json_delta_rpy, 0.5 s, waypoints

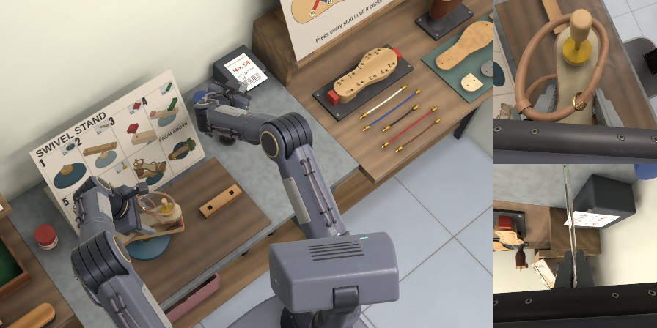R 685 -412 972, 36 -77 -52, 91 42 0, 4. L 529 11 927, -22 -45 -86, -90 43 0, 50. Base. Camera -161 325 2590, 35 -32 -88, -62 -78 4

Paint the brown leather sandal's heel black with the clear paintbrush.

{"right": {"position": {"x": -11.4, "y": 37.2, "z": 19.0}, "rotation": {"roll": 11.0, "pitch": 8.6, "yaw": -6.4}, "grip": 0.00}, "left": {"position": {"x": -0.3, "y": -0.3, "z": -0.5}, "rotation": {"roll": 0.0, "pitch": 0.1, "yaw": 0.0}, "grip": 0.30}, "base": {"forward": 0.1, "left": -0.1, "turn_left": 0.0}}
